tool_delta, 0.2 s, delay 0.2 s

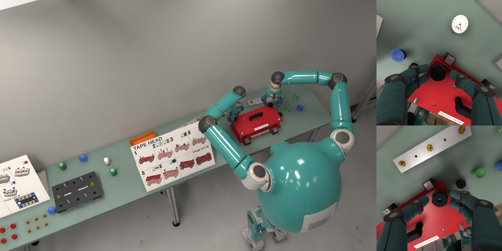R 436 1661 1242, -1 100 0, 99 1 -13, 40, tips 0 -29 145, 12 28 147, -12 28 147. L 214 1662 1149, -2 100 1, 59 1 81, 39, tips 0 29 146, 12 -27 146, -12 -28 147. Base. Camera 2639, -3 83 55, 100 4 0

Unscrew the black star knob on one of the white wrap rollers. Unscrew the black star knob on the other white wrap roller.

R501500500499500609501t500500500i500500500m500500500 L498498499500500609501t500500500i500501500m500500500 B500500500
